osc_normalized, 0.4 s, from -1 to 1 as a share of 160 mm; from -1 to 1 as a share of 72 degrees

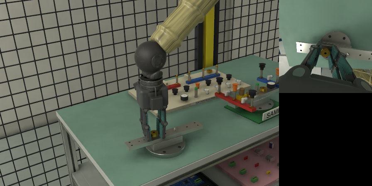R 756 228 68, 1 0 -100, -66 -75 -1, 30. Base. Camera 299 936 570, 53 -75 -41, -83 -55 -7

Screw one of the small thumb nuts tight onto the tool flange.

[0.000, 0.004, 0.000, -0.005, 0.005, 0.630, 0.46, 0.000, 0.000, 0.000]
